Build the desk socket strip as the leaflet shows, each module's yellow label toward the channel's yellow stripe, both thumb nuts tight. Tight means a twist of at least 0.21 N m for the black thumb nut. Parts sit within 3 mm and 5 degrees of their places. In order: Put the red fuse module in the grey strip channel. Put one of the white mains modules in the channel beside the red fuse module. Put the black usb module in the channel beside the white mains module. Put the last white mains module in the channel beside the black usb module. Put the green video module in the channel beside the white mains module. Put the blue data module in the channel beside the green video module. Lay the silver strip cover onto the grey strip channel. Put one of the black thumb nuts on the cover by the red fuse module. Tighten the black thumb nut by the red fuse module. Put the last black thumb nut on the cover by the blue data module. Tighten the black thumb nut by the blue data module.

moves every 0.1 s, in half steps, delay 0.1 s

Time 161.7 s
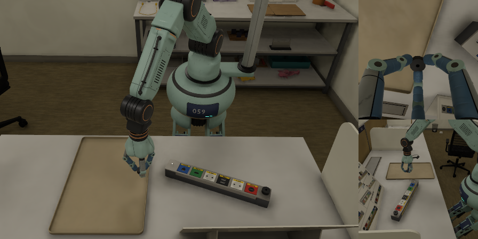C538 R474689429499600499598501481022t500480646i516509646m483509646e505566484

R584492542500432500500
R578504541500444500500
R568510534502458499500
R546518522502474499500
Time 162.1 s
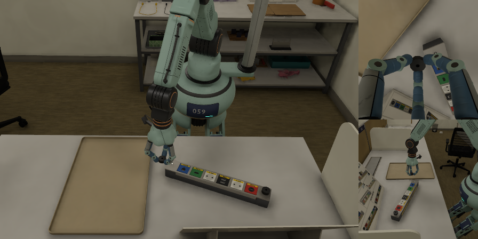C538 R492686438499600499596501528022t500480646i516509646m483509646e514557490

R526524513500488498500
R511516505
Ri489492494
hold
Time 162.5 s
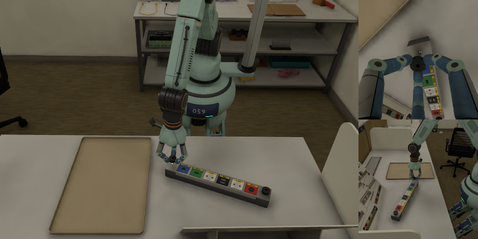C538 R499690441500600500591500540022t500480646i516509646m483509646e516557489

hold
R500502500
R499508504
R499510504
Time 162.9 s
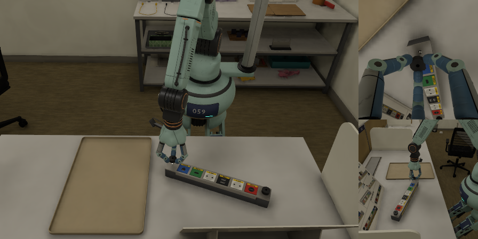C538 R499691441500600500592500540022t500480646i516508646m483510646e516558489

R499510504
R499510506500500502500
R499510506
R501510504
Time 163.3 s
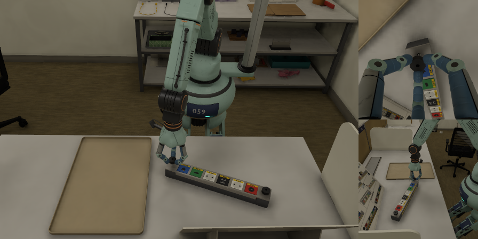C538 R499693443499600499592501540022t500480646i516508646m483510646e516558488

R501512504
R500512502
R500512500
R500510500
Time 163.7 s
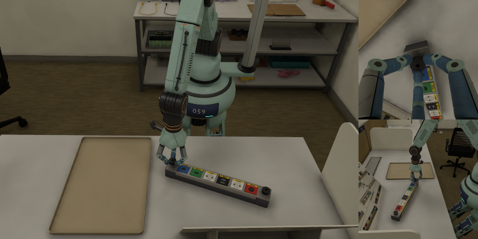C538 R499695443499600500592501540022t500480646i516508646m483510646e515559487

R500508500i488494494m511494495
R500500500
hold
hold
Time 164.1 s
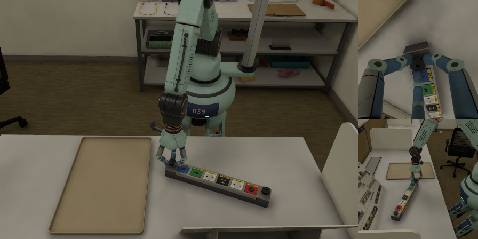C538 R499696443499600499592501540022t500480646i516508646m483509646e515560487

hold
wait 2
R500500500500546500500t500510495i487493493m512493494
R500502500500592500500t500511495i486492492m514493493
R500502498500608500500i485492492m514492493
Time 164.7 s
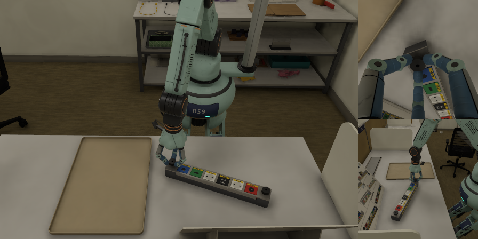C538 R499696443499600500600501508022t500480646i516508646m484510646e515560487

R500502498500608500500t500511495
R498502500498610500500
R498502500498610500500
R498502500500610498500
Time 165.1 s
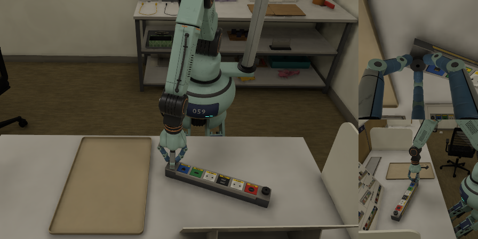C538 R499696443499600500581501441022t500481645i516508646m484510646e515560487

R498502500500610498500
R498502500500610500500
R498502500500608500500
R498502500498608500500
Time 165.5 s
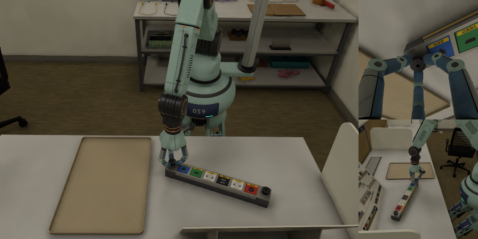C538 R499696443499600501511501401022t500481645i516508646m484510646e515560486

R498502500498610500500
R498502500500610498500
R498502501500610498500
R498502501500610500500
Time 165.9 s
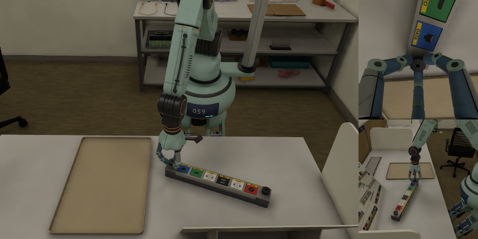C538 R498696443501600501435501424022t500480645i516508646m484510646e515560486

R498502501500610500500
R498502501500608500500
R500502502500610500500
R500502502498610500500
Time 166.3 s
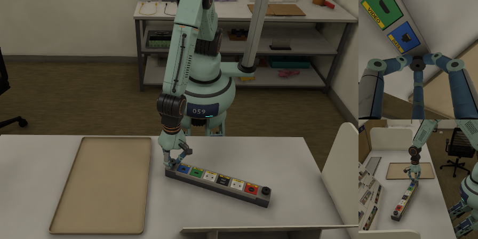C538 R498696443501600501400501496022t500480645i517508646m484509646e515560486

R500502502498610500500i484494492m512491493
R500502502500608500500
R500502502500610500500
R501502502500610500500
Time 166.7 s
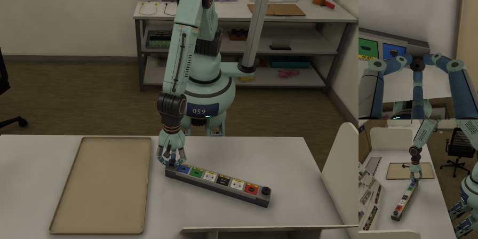C538 R498696443501600499437501578022t500480646i516509646m483509646e515560487

R501502502500608500500t500509496i489494495m510494495
R502502500500608500500t500503499i496498499m504498499
R502502500500600500500t500499500i501501500m499501500
R500502500500544500500t500497500i502502500m497501500
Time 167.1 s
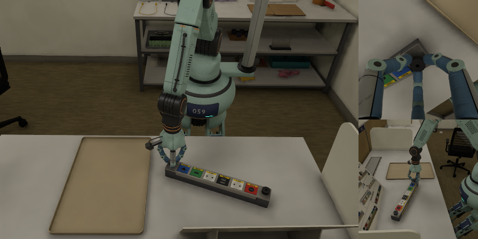C538 R498696443500600499510501599024t500479646i517509646m483510646e515560487

R500502500500480500500
R500502498500430500500i501501500
R500500498502404500500t500501500
R498500500502392500500t500500501i502501500m499501500
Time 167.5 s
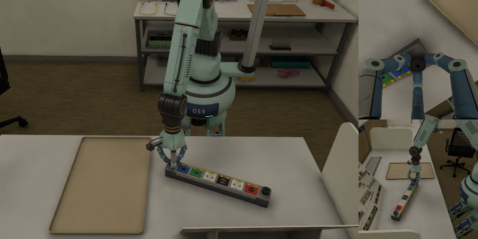C538 R499696443500600499481501598028t500477646i518510646m480510646e515560487

R498500500500390500500t500500501i502501500
R500500500500390500500t500499500m499501500
R500500500500390500500t500499500i502501500m499501500
R500500500500392500500
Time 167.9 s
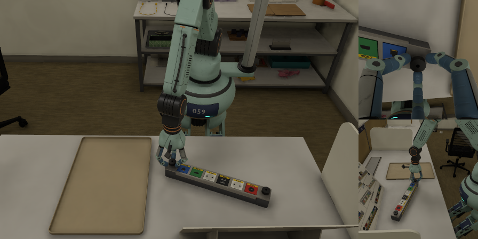C538 R498696443500600500415500553030t500477646i520511646m479511646e515560486

R500500500500390500500t500499500m499501500
R500500500500390500500
R500500500500392500500t500499500
R500500500500392502500
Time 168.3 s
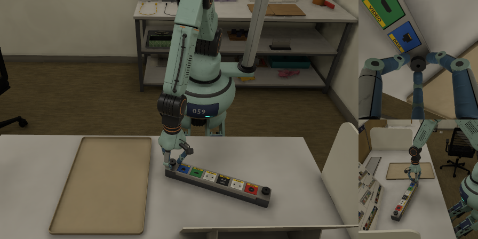C538 R498696443501600500403501474033t500476646i522512646m479512646e515560486

R500500500500390502500
R500500500502390500500
R500500500502392500500
R500500500500392500500
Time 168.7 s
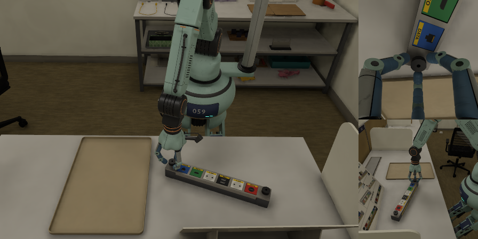C538 R498696443500600500462500407033t500475646i522512646m478512646e515560486

R500500500500390500500
R500500500500390500500
R500500500500390500500
R500500500500390502500
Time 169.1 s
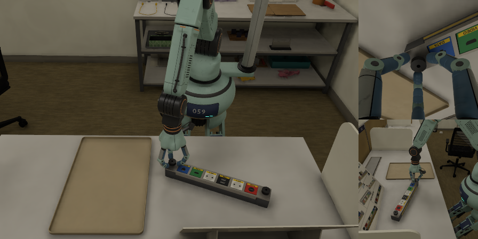C538 R498696443500600500533500406033t500475646i522512646m478512646e515560486

R500500500501392502500
R500500500502392500500
R500500500500390500500
R500500500500390500500
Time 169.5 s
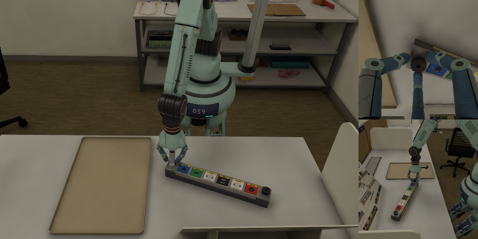C538 R498696443500600500595500469033t500475646i522512646m478512646e515560486

R500500500500390502500
R500500500500390502500
R500500500500392500500t500504500i496498500m503499500
R500500500502390500500
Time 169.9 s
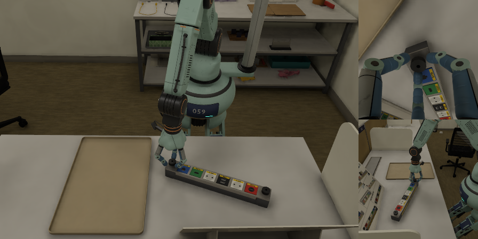C538 R498696443500600499592500540033t500475646i521512646m478512646e515560486

R500500500502398500500t500504500
R500500500500438500500t500504500i496498500m503498500
Rt500504500i496498500
R500500500500498500500t500499500i501500500m503498501
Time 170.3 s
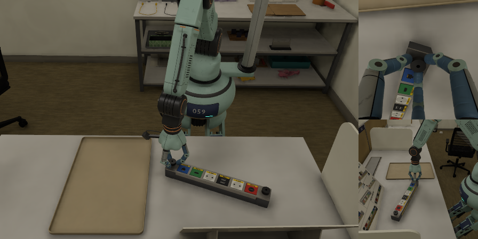C538 R498696443500600500554500584025t500480647i517510647m481511646e515560486

R500500500500500500500t500504498i495497497m505498498
Rt500509496i489493494m510494495
R500502500500508500500
R500500500500544500500
R500500500500582500500m509495495
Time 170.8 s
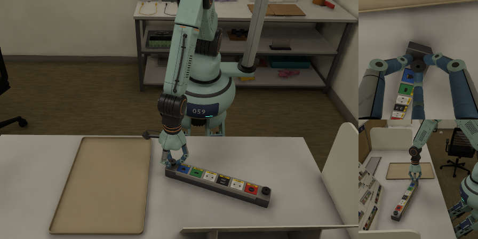C538 R498696443500600500559500581022t500481646i516509646m483510646e515560486

R500500500500602500500t500509496i489494495m510494495
R500500500500604500500t500510496i487493494m512493494
R500500500500604500500t500511495i486492493m513492493
R500500500500606500500m513491493
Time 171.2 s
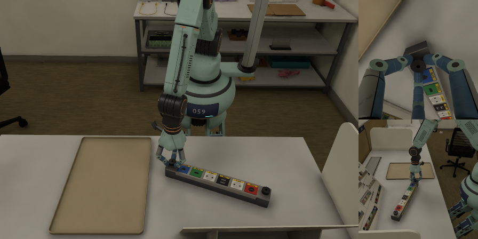C538 R498696443500600500598500519022t500481646i516509646m483510646e515560486

R500500500498606500500t500511495
R500500500498604500500
R500500500500606500500
R500500500500604498500
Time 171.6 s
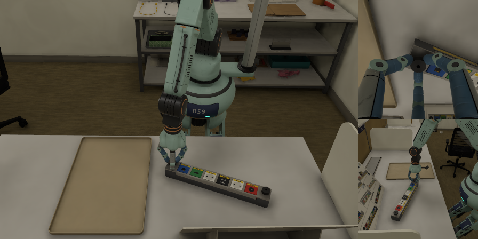C538 R498696443499600500583500444022t500481646i516509646m483510646e515560486

R500500500500606498500
R498500500500606500500
R500500500500604500500
R500500500498604500500i485492492
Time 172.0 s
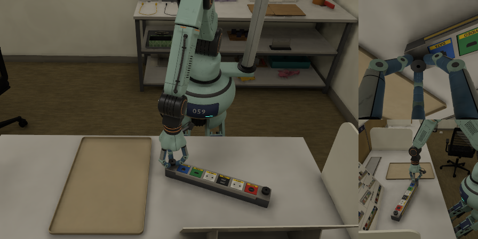C538 R499697443500600501518501402022t500481646i517509646m484510646e515560486

R498500500498606500500
R500498500500604500500
R500498500500604500500
R498500500500606500500
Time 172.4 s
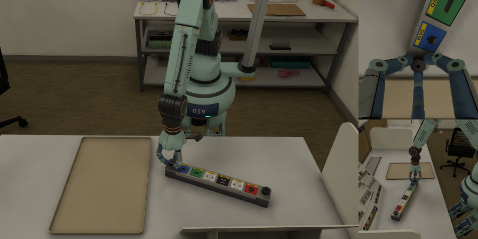C538 R499696443500600501442500418022t500481646i516509646m484510646e515560486

R498500501498604500500
R500498502498606500500
R500498502500606500500
R500500500500606500500
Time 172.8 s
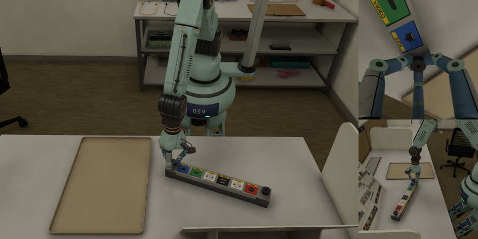C538 R498697443500600500400500494022t500481646i517509646m484510646e515560486

R500500500500604500500
R500498502498604500500
R500498502498604500500
R500498502500604500500
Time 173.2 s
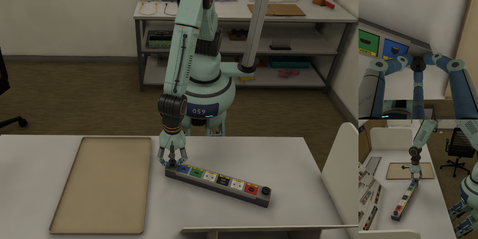C538 R498697443500600500419500558022t500481646i517509646m484510646e515560486

R500498500500606498500i485493493m512491493
R500500500500604498500t500509496i488495495m509493495
R500498500500604500500t500503499i496498499m503498499
R500498500500592500500t500499500i501500500m500501500
